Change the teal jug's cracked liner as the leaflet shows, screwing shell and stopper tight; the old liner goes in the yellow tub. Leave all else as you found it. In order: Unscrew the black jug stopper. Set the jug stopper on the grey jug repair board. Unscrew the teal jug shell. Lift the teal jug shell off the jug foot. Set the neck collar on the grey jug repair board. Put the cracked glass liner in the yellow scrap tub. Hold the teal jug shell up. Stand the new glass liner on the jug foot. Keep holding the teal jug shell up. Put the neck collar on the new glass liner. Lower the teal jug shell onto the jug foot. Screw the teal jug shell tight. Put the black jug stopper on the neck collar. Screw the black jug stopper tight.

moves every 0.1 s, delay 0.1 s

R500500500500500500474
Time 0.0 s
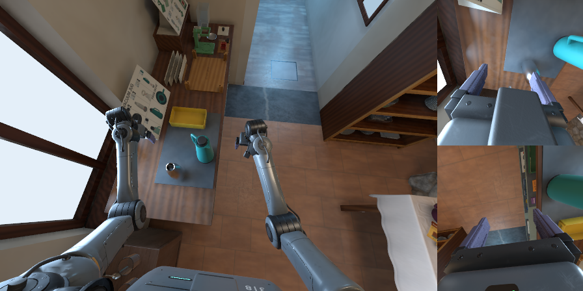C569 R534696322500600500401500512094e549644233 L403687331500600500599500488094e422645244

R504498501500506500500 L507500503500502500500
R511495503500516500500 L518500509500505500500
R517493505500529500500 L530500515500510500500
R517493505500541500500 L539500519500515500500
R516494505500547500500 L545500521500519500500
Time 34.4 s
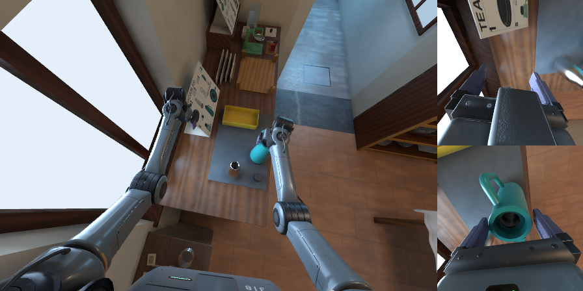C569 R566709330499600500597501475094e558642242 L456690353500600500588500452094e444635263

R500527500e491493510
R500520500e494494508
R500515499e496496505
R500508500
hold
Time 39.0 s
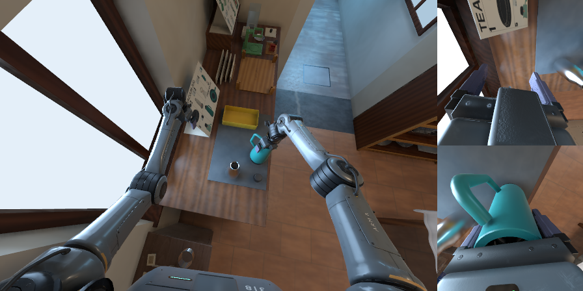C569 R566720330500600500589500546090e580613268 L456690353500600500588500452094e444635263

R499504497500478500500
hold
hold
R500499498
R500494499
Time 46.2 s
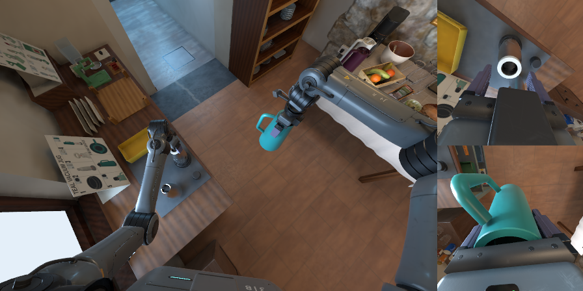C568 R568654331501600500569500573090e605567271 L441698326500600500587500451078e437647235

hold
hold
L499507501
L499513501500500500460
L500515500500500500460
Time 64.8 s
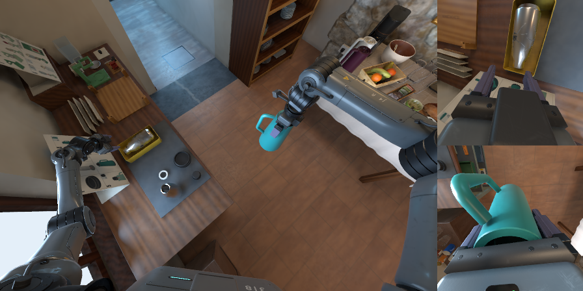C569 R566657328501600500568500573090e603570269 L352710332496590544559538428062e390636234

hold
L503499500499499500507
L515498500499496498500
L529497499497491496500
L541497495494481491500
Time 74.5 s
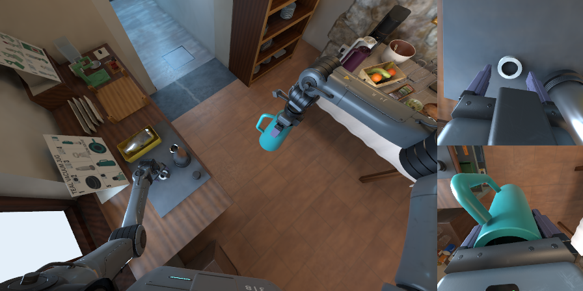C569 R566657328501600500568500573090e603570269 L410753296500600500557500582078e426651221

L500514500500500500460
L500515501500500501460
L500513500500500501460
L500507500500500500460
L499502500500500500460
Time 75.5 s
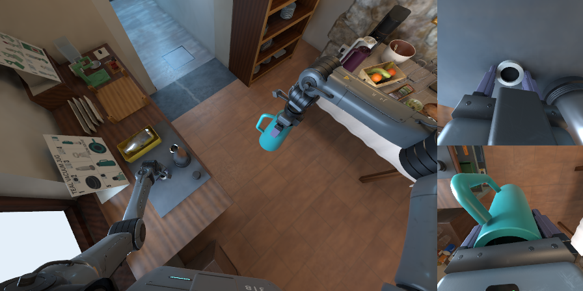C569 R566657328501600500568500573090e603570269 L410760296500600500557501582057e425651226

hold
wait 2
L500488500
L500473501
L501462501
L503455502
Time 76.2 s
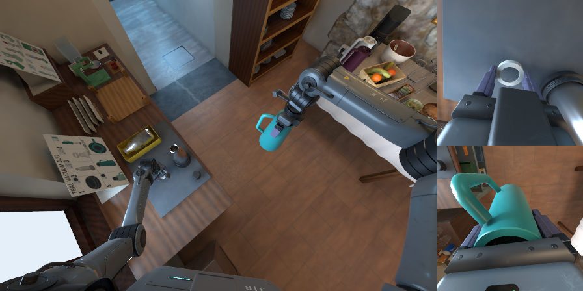C569 R566657328500600500568500573090e603570269 L410752297500600500557501582057e426651221

L504451503
L505450505
L507450507
L510451508
L512452511
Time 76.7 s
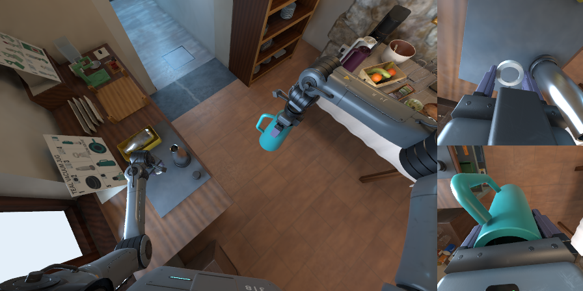C569 R566657328501600500568500573090e603570269 L413727299500600500557500582057e431652213

L515453514
L519455517
L522459519
L526464523
L530470526
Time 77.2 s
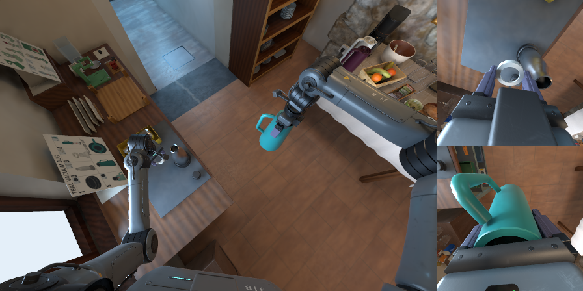C569 R566657328501600500568500573090e603570269 L422702307499600500557501582057e436652218

L533481529
L532493529
L523505521
L513513512
L506511505
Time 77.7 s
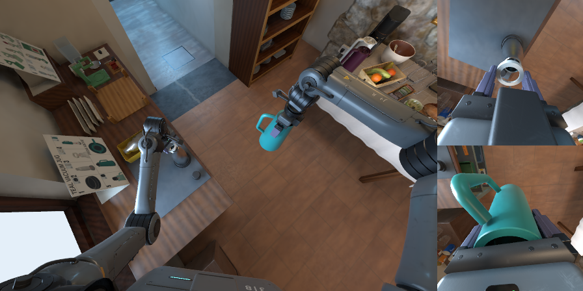C569 R566657328501600500568499573090e603570269 L438695321499600499557501582057e437650231

hold
hold
hold
L500507499
L500514499
L500515499
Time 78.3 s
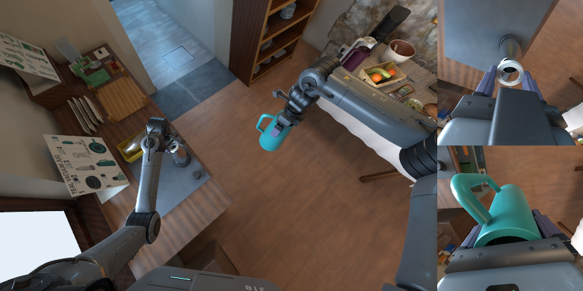C569 R566657329501600500568500573090e603570269 L439698322500600499557501582057e437650232

L500513500
L500513500
L500511500
L500507500
hold
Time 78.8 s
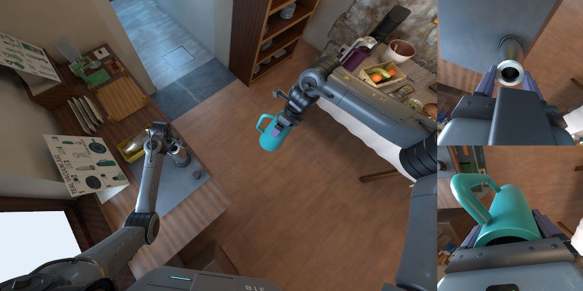C569 R566657328501600500568500573090e603570269 L439706322500600499557501582057e436650232

hold
L500501500500500500516
hold
hold
hold
hold
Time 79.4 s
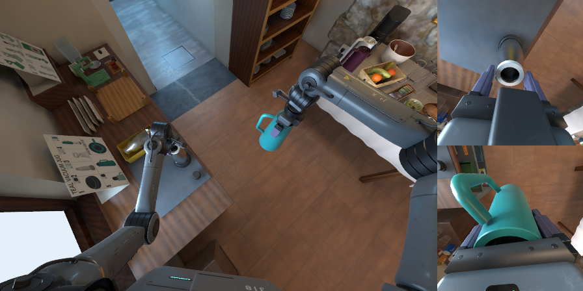C569 R566657328501600500568500573090e603570269 L439706322500600499557501582072e436650232

hold
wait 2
L501490500
L501480500
L503477500500501500500
L507479499500502500500
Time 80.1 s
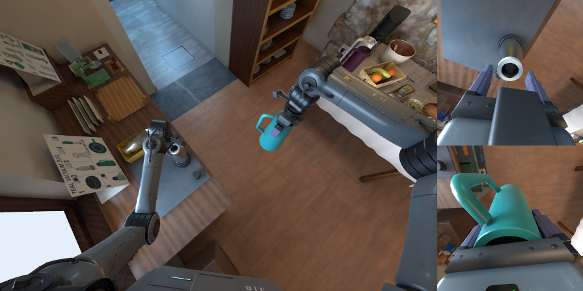C569 R566657328501600500568500573090e603570269 L439701322500600500557501582073e436650232

L517479499500504500500
L523479499500506500521e511499502
L522483499500506500500
L516489499500504500500
L509495499
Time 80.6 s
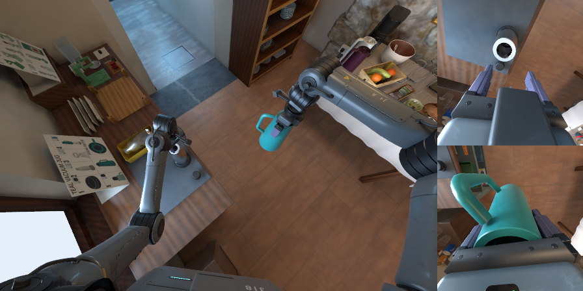C569 R566657328501600500568500573090e603570269 L449690321499600500564500577073e440649232

L503498500
hold
hold
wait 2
B500500503
B499500510
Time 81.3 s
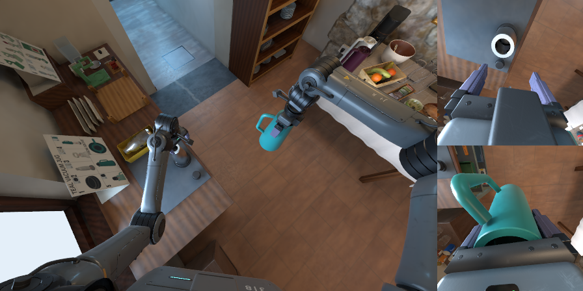C569 R566657328501600500568500573090e603570269 L450689321500600500565500576094e441649233

B498500520
B497500530
B496500540
B496500549
B495500557
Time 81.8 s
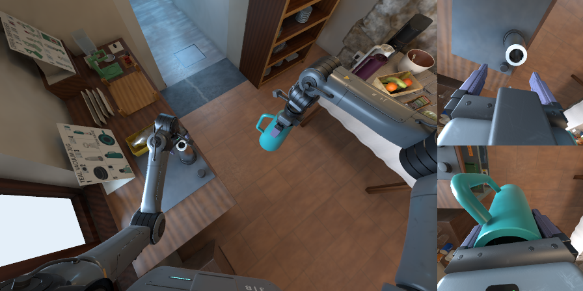C568 R564654335501600500566500575090e602567276 L448687323500600500562500578094e442647235

B494500564
B494500570
B494499574
B493499576
B493500577
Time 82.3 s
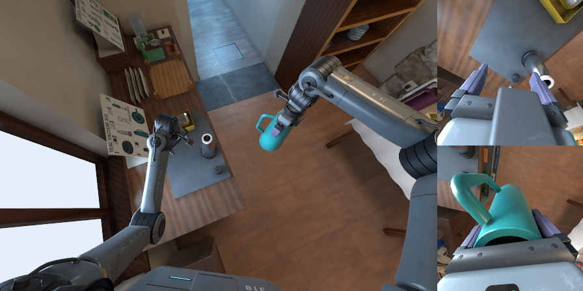C569 R562655334501600500567500575090e601568276 L447687324500600500563500578094e440647235

B493500576
B493500575
B494500572
B494499568
B494499562
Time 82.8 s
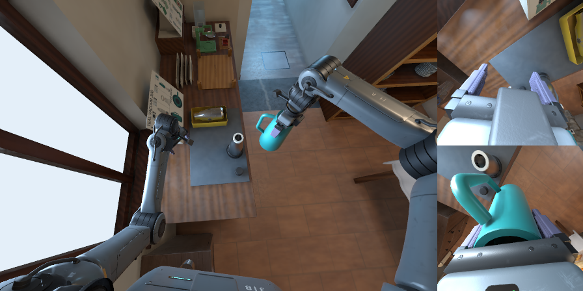C569 R564656331501600500566500575090e603569273 L449688320500600500562500578094e442648231

B495500555
B496500547
B497500538
R501499500 B498500528
B498500517
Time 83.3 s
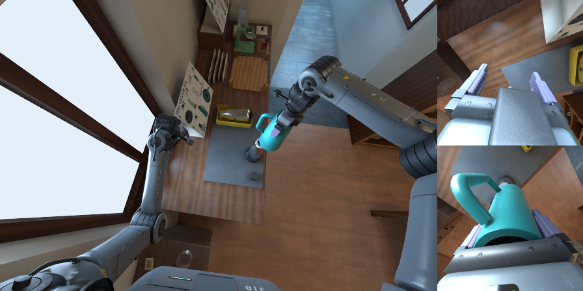C569 R566654329501600500569500573090e602567270 L451687322500600500565500576094e441647232

B499500507
hold
hold
hold
hold
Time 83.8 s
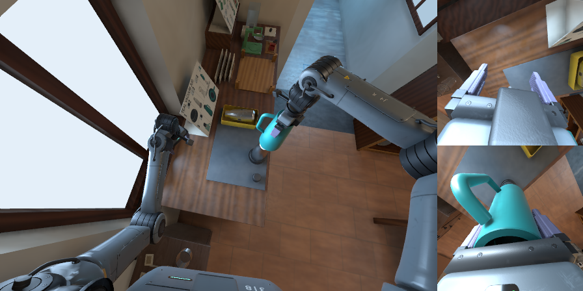C568 R569650335501600500568500573090e606564275 L454683326500600500564500577094e445643238

R497507500e497499503
R494515501500499500500e493499505
R493517501500498501500e494500504
R495515500e495497504
R499508500
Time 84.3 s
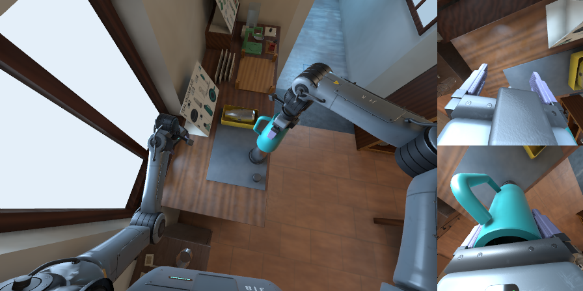C568 R567657335500600500567500575090e604564277 L453684326499600500564500577094e445643238

hold
R500501499
hold
hold
hold
R500513500500502500500
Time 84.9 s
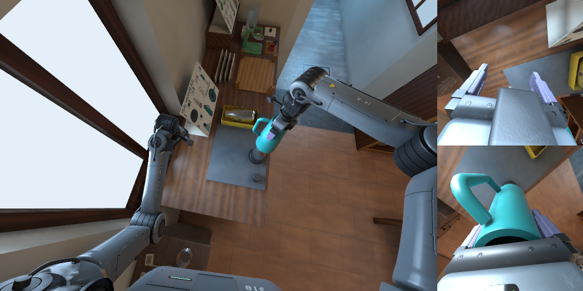C568 R566659335500600500567500575090e603564277 L454684326500600500564500577094e445643238

R500528501500505500500
R499541500500507500500
R500548500500506500500
R500552500500504500500
R500552501
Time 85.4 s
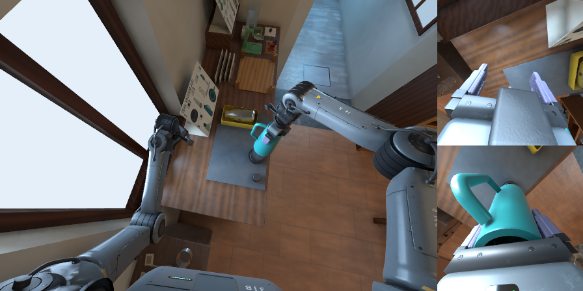C568 R566673335500600499572501569090e599574278 L454684326499600500564500577094e445643238

R500552501
R500550500
R500540500
R500528501
R500514502
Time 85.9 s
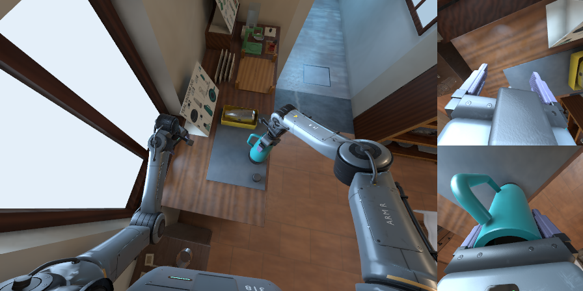C568 R566703335500600499574501567090e587591279 L453684326499600500564501577094e445643238

hold
hold
hold
R500504500
R500510500
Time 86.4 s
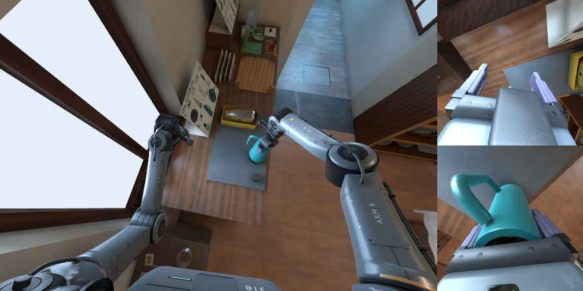C568 R566707335500600500574500567090e585593279 L454684326500600500564500577094e445643238

R500512499
R500509500
R500505500
R499501500501500500500
R499501500
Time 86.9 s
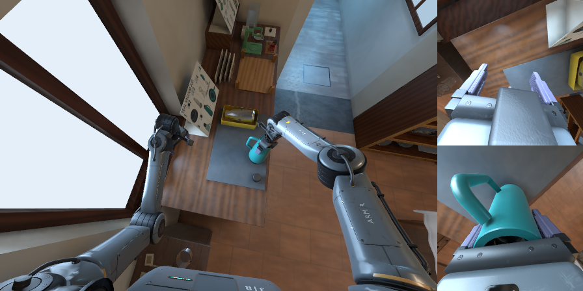C568 R566712335500600499574501567090e581597278 L454684326500600500564500577094e445643238

hold
hold
R501502499500502499500
R502504497500506500500
R502504497500518500500
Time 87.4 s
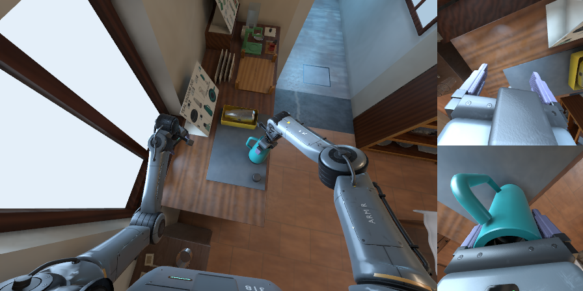C568 R566712335500600500574500567090e582596278 L454684326500600500564500577094e445643238

R500504498500530499500
R500504498500541499500
R500504498500549500500
R501504498500552500500
R501504498500552500500
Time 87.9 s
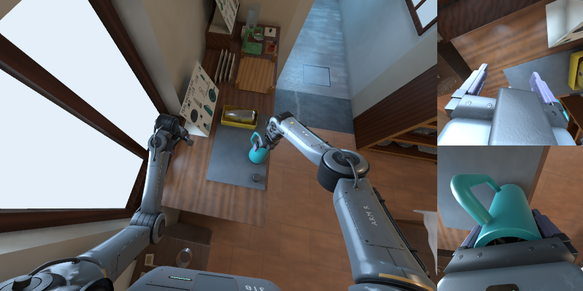C568 R567712334500600500598500521090e583600276 L454684326500600500564500577094e445643238

R501504498500553500500
R501504498500553500500
R501504498500553500500
R502504498500552500500
R502504498500552500500
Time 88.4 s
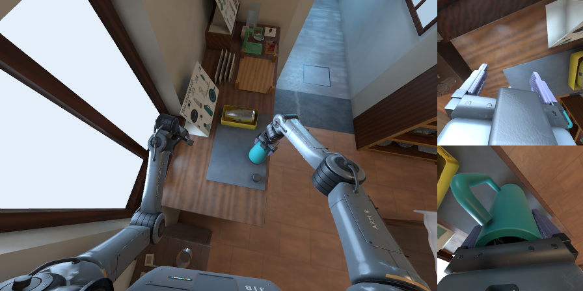C568 R566712334500600500563500422090e583605273 L454684326500600500564500577094e445643238

R502504498500553501500
R502504498500553501500
R502504498500552500500
R502504497500552500500
R502504497500553500500
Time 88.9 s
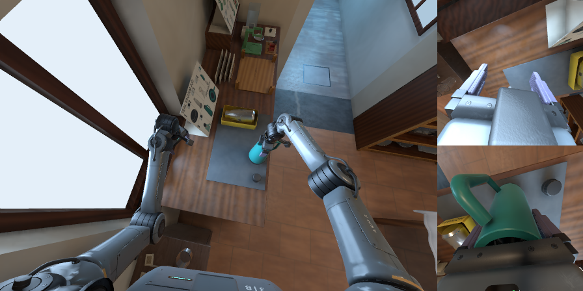C568 R566712335500600500469500405090e582609271 L453684326500600500564500577094e445643238

R501504497500553500500
R501504497500553500500
R501504497500552500500
R500504497500552500500
R499504497500553500500e499509495
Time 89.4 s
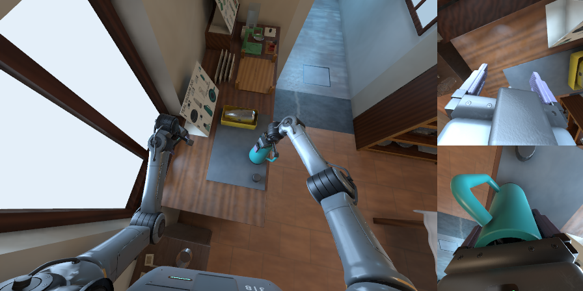C568 R567713335500600501403500476090e583613267 L454684326500600500564500577094e445643238

R499504497500553500500
R499504497500552501500
R498504497500552501500
R498504498500552501500
R498505498500553501500
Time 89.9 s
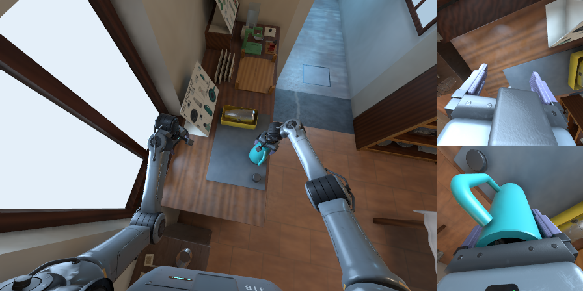C568 R567712334501600501421500561090e582618263 L454683326500600500564500577094e445643238

R497504498500553501500
R497504499500552501500
R497504500501552501500e487519483
R497504500501552501500e480526475
R497505500502552501500e474526473
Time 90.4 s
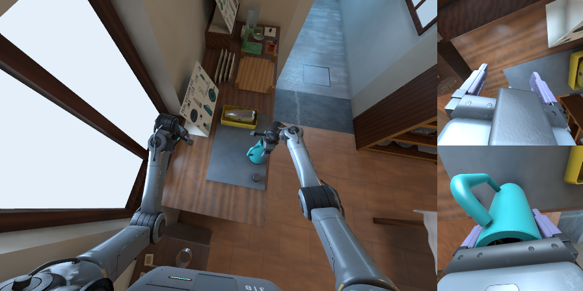C568 R567712334501600500519500598090e578626256 L454684326500600500564500577094e445643238

R498505500502553501500e472520477
R498505500501553500500e472512485
R498505500501553500500e473506494
R498505500501552500500e473500502
R498505499501551500500e474493511
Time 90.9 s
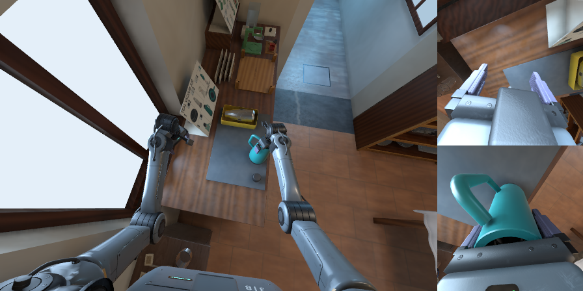C568 R567712334501600500589500546090e563634247 L454683326500600500564500577094e445643238

R499504499500545501500e477488516
R499504499500536501500e481487518
R498503500500521501500
R498502500500507500510
R499502500
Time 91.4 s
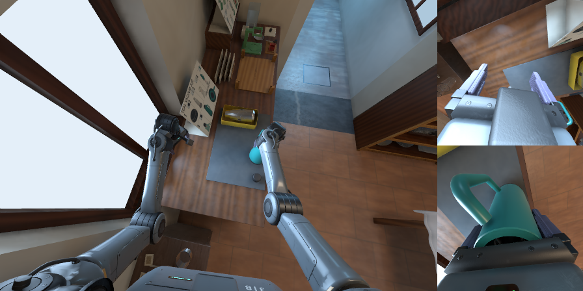C568 R567712334501600500594499466090e553630253 L454683326500600500564500577094e445643238

hold
hold
hold
hold
R500485501
